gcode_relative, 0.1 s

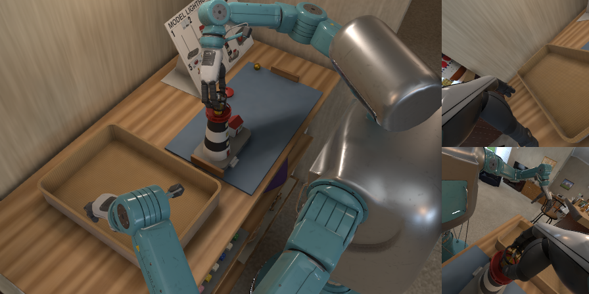R 480 -23 255, -25 -5 -97, -17 99 -1, 36, tips 14 21 124, 21 72 125, 4 71 125. L 443 422 247, 0 0 -100, -100 0 0, 96, tips 15 12 123, 21 -106 124, 4 -106 125. Base. Camera 85 647 975, 32 -56 -77, -84 -53 4

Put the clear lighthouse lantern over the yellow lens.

T1 G91 G1 X-0.2 Y0.5 Z-6.0 A0.0 B0.0 C0.0 S21.0
